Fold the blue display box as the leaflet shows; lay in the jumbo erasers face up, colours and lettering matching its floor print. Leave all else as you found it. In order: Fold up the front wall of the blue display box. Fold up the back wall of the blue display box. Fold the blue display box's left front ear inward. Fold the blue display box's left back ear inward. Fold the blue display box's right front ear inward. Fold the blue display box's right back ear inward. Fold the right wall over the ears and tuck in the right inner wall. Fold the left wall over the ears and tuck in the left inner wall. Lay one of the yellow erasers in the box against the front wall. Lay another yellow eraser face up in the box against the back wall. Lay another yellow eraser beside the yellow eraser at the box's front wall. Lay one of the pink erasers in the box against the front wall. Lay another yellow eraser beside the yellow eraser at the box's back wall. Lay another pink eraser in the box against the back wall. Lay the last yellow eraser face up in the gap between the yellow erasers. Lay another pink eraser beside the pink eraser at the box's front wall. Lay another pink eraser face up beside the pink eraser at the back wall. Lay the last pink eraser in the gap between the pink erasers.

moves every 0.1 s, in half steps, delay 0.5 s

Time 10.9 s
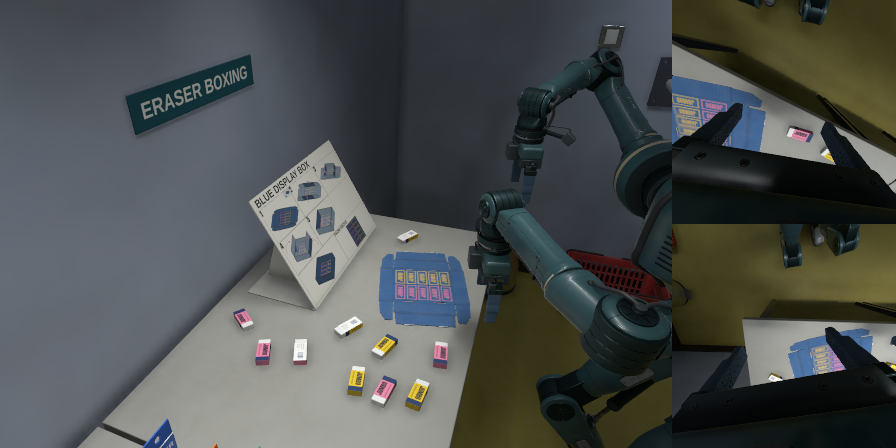C530 R606629509500600501485501401110e664567557 L569654438500600500486500401110e588610365

hold
R500496500 L500496500
R500486500e500486500 L500486500e500486500
R500474500e500472500 L500474500e500472500
R500462500e500462500 L500462500e500462500
R500454500e502458499 L500454500e500458500
R500450500e502456499 L500450500e500456500
R500452500e500456500 L500452500e500456500
R500456500e500456500 L500456500e500456500
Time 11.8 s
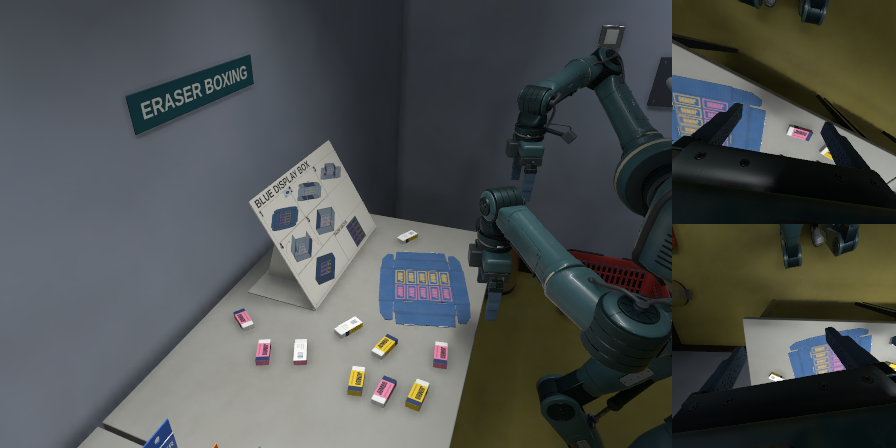C530 R606626509500600501485501401110e664566557 L569652438500600500486500401110e588609365

R500460500e500458500 L500460500e500458500
R500460500e500460500 L500460500e500458500
R500460500e500460500 L500460500e500460500
R500460500e500460500 L500460500e500460500
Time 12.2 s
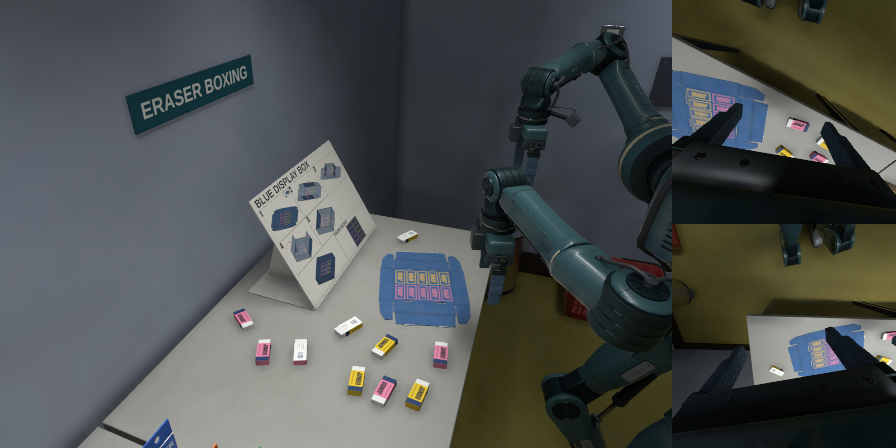C530 R606615509500600501486501401110e664555557 L569640438500600500486500401110e588597365

R500460500e500460500 L500460500e500460500
R500462500e500460500 L500462500e500460500
R500462500e500460500 L500462500e500460500
R500462500e500460500 L500462500e500460500
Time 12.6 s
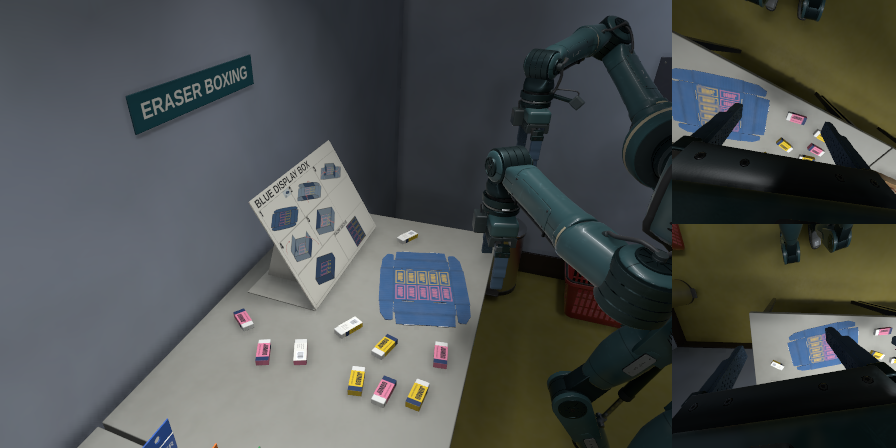C530 R606607509500600501485501401110e664548556 L569633438500600500486500401110e588590365

R500460500e500460500 L500460500e500460500
R500464500e498462501 L500464500e500462500
R500474500e497466502 L500474500e500470500
Re498480501 Le500484500
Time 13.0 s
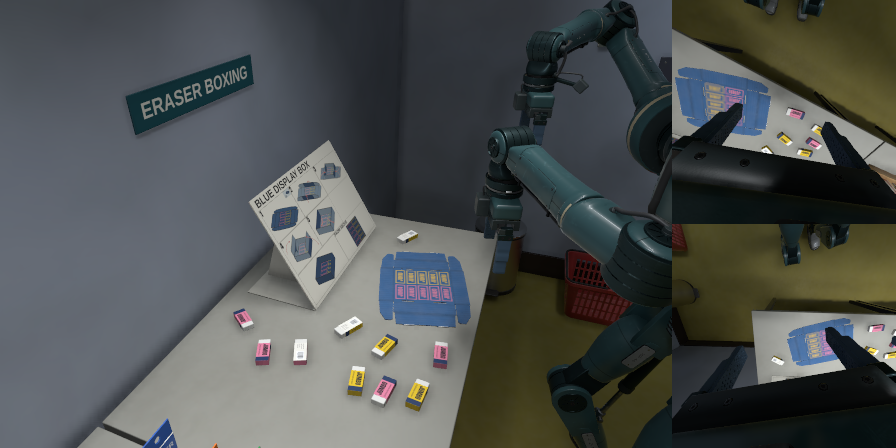C530 R606597509500600501485501401110e664537556 L569623438500600500486500401110e588579365

hold
L500500500
hold
hold
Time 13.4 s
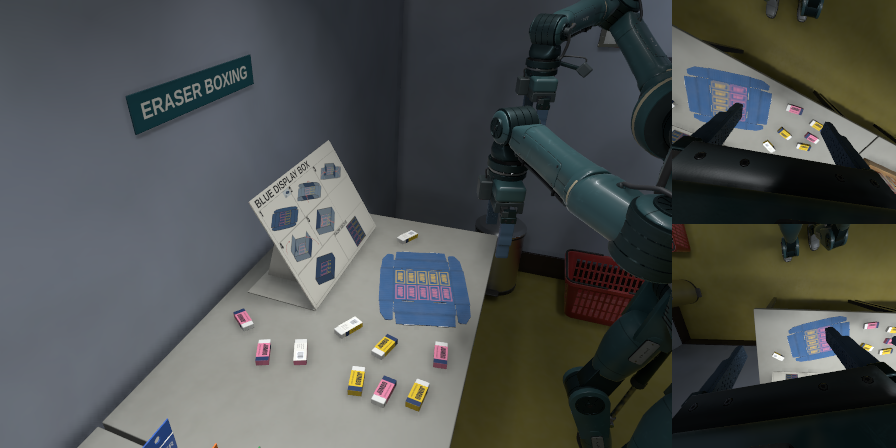C530 R606590509500600501486501401110e664529557 L569615438500600500486500401110e588571365

hold
B504497500
B512490501
B522482502
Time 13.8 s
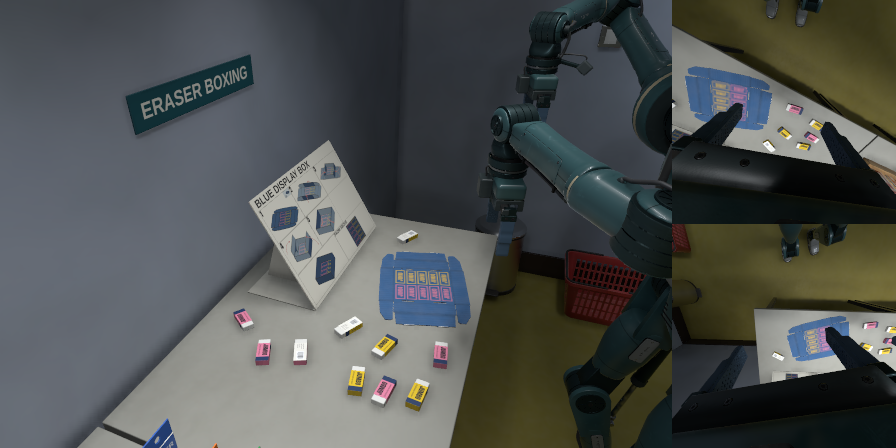C530 R606590509500600501486501401110e664528557 L569615438500600500486500401110e588571365

R496502505 B530475503
B535471504
B538469504
B537470504
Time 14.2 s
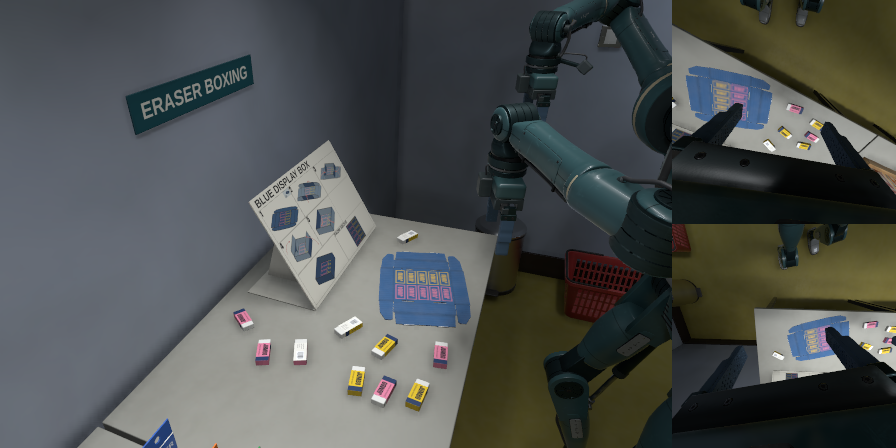C530 R605589510500600501486501401110e663528557 L568615438500600501486501401110e587571366

B533473503
B527478503
B518485502
B508493501
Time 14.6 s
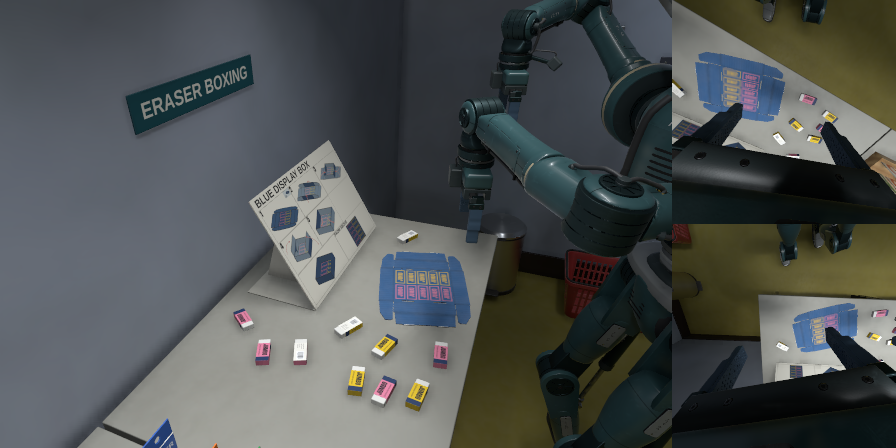C530 R591590524500600501487501401110e648528572 L554615452500600500487500401110e574571380

hold
hold
hold
hold
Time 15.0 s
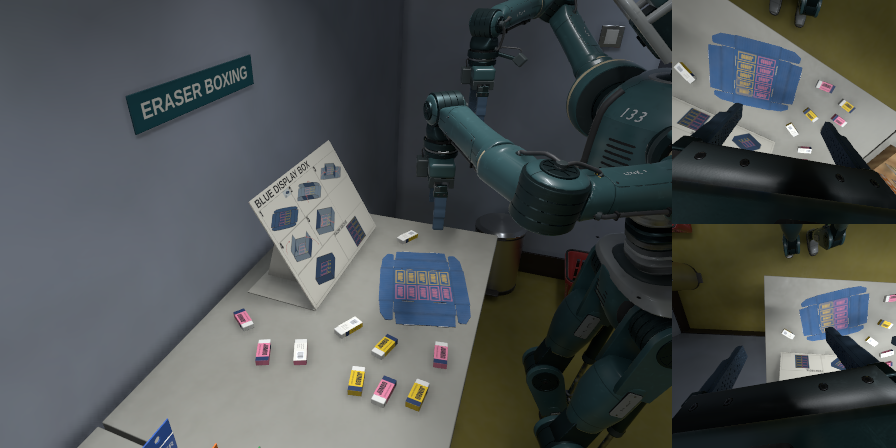C530 R579590535500600501488501401110e636528583 L543615463500600500488500401110e564571390

hold
hold
R506498524481508503460 L528512513517494489460
R508498549458518508460 L555524529534486475460
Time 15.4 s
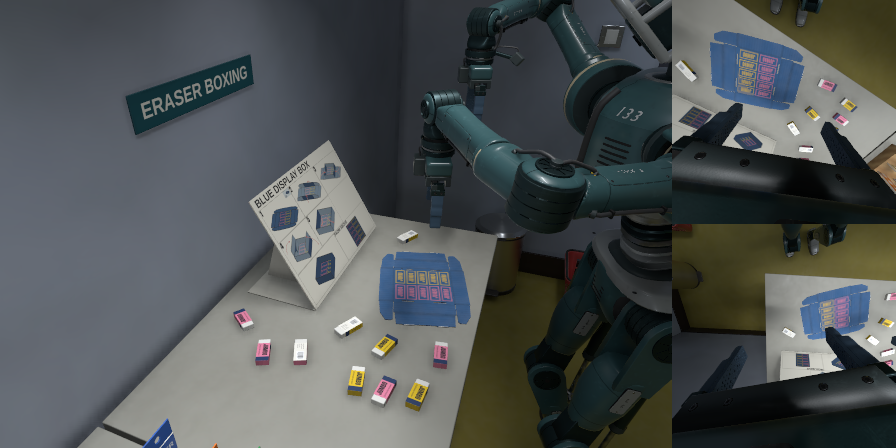C530 R579590535500600501488501401110e636528584 L544615463500600500488500401110e564571391

R493504555438526519460 L575520549548476464460
R469504544428532528460 L585504564554468455460
R439500528425536532460 L582486571552462447460
R420492516425540532460 L571468573547458443460
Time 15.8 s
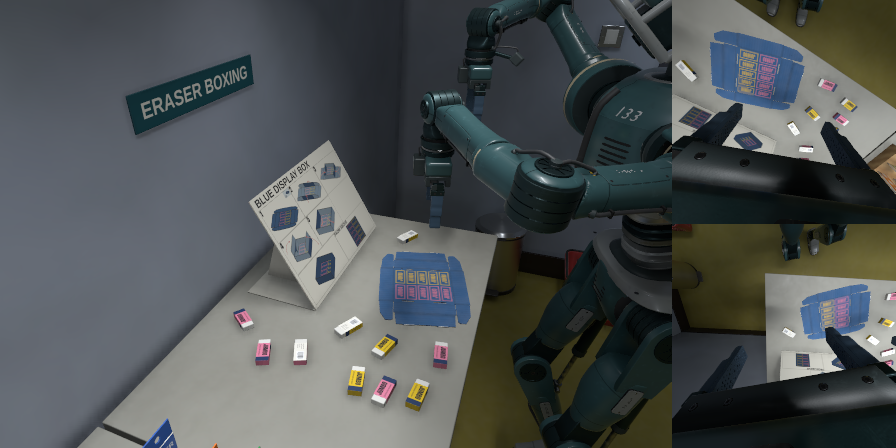C530 R579589536500600500487499401110e636528584 L544615463501600502488502401110e564571391

R406486509426544529460 L556454571541454442460
R398478509426544526460 L544446567536454441460
R398472509428544521460 L526446559530456440460
R401472509430542514460 L514448551525460443460e509526496
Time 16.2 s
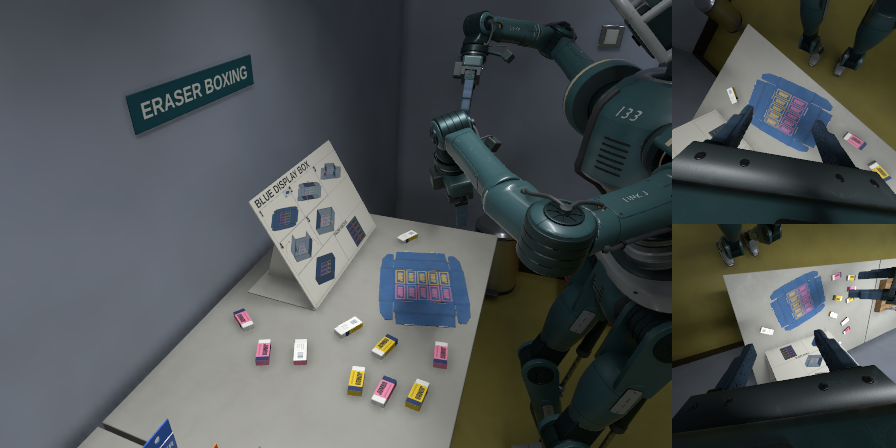C530 R575590546480587455472451418077e651556600 L560618474524589539513537408078e567583382

R414476511438536507464e475476502 L504454543519464449463
R427484512445530500500e467482500 L497464533514468455500
R436488508450524497500e465494501 L492470529512472459500
R441488508453522497500e461498499 L490472525510474460500
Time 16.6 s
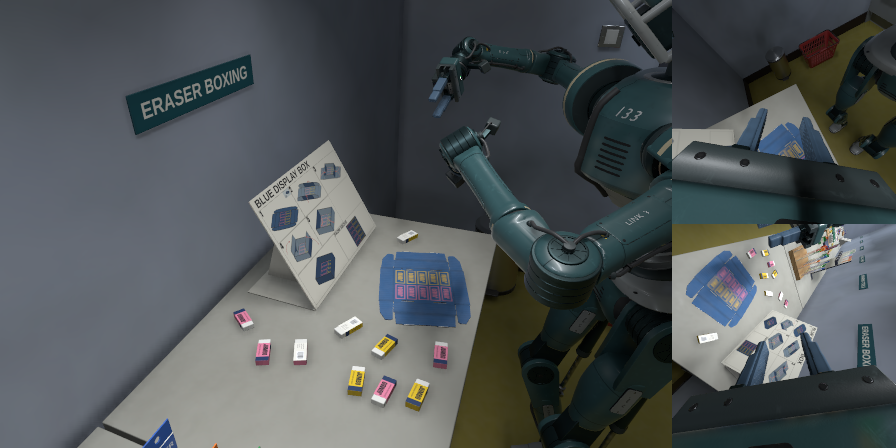C530 R552586548443540428468409475036e657574602 L572607491537554575565543437037e571596379

R448492508455520493500e464506500 L487478520508476464500
R466494506470512494500e476508499 L483482518506478465500
R487498501488504496500 L483484518506478465500
L486486516505482471500
